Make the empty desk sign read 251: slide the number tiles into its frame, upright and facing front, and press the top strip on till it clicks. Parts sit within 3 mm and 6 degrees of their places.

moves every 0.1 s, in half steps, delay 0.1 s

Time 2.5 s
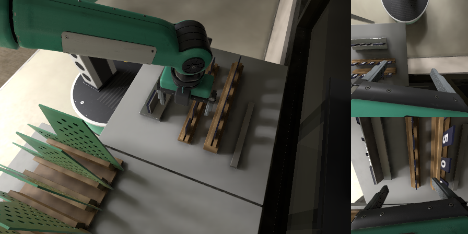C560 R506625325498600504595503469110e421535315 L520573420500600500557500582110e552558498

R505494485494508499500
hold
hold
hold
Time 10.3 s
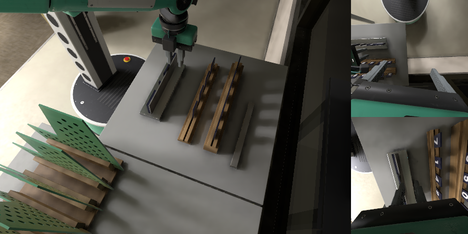C560 R503623363500600501593500462024e428533319 L520573420500600500557500582110e552558498

R588498443e549530519
R586500443e551538519
R586500445e552538524
R583500448e553538528
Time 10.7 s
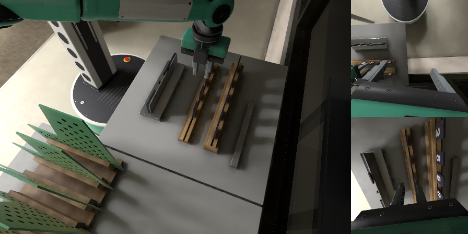C560 R521623351499600500593501462024e437539323 L520573420500600500557500582110e552558498

R574498452e551536529
R555498465e540530525
R535498479e530520521
R517498489
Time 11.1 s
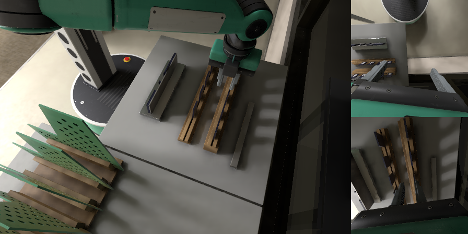C560 R536623341498600501593502462024e447545329 L520574420500600500557500582110e552558498

hold
hold
hold
R496510501498502498500
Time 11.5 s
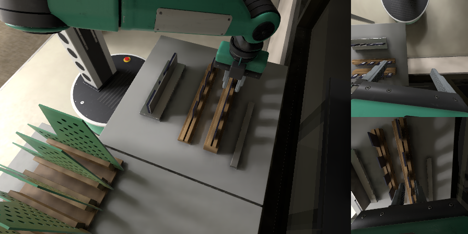C560 R539623340499600500593501462024e449546330 L520573420500600500557500582110e552558498

R496522501499502496500
R496526501
R496520499
hold
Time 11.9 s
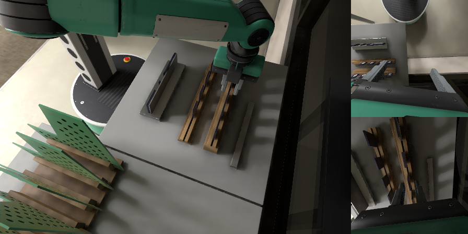C560 R538628340501600500592499461024e448547329 L520573420499600500557500582110e552558498

R498502502
hold
R498498502500500500476
hold
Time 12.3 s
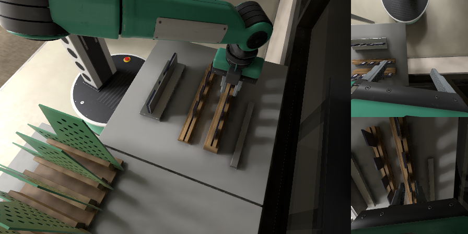C560 R538629340501600500592499462024e448548329 L520573420499600500557500582110e552558498

hold
hold
R498488500
R498470500
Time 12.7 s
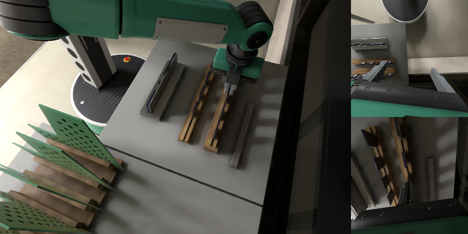C560 R538629340501600500592499461003e448548329 L520573420499600500557500582110e552558498

R487450505
R466438515
R440450524
R417476533e445460472
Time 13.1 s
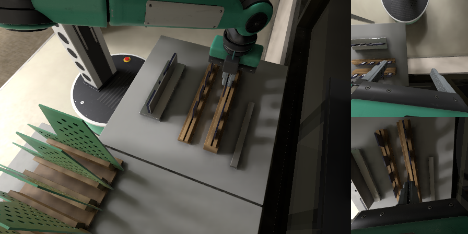C560 R534619342501600499592499461003e445543328 L520574420499600500557501582110e552558498

R402498538
R397504541
R397506541
R397506541
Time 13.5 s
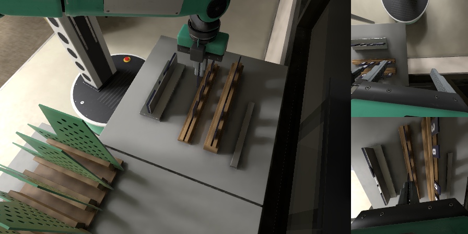C560 R512618351501600499592498461003e428534319 L520573420499600500557501582110e552558498

R399504540e447478482
R408504538
R423504533
R446504523
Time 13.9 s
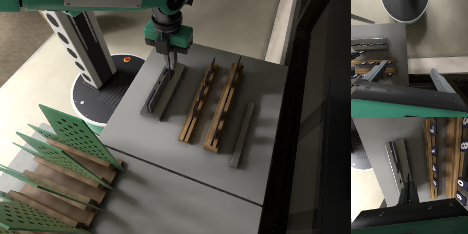C560 R495619358501600500592498462003e419530317 L520573420499600500557500582110e552559498

R469500512
R487500505500500502500
hold
hold
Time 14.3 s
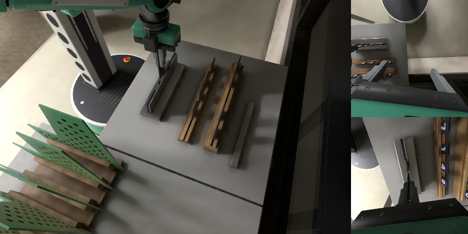C560 R490620360501600500592499462003e415529315 L520573420500600500557500582110e552559498

hold
R498500502
R498504502502500500500
R498506502
R500508500
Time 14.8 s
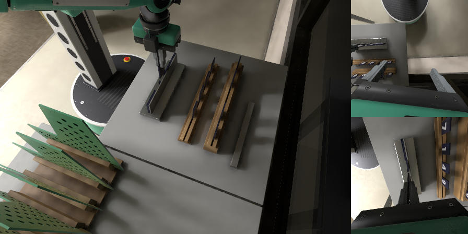C560 R490620360500600500592500462003e416530315 L520573420500600500557500582110e552558498

R500508500
R500508502
R498506502
R498508502
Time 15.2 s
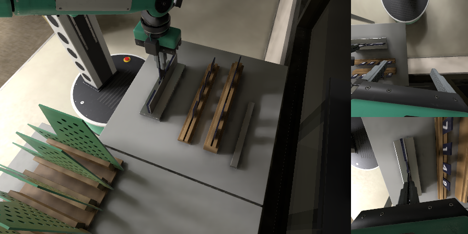C560 R490622360500600500592500462003e416531315 L520573420500600500557500582110e552558498

hold
R498502502
hold
hold
R498516502
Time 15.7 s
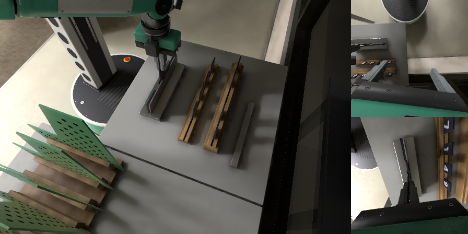C560 R490623360500600500592500462003e417531315 L520573420500600500557500582110e552558498

R500532500
R500540500
R500536500e516516499
R498528502e512512501
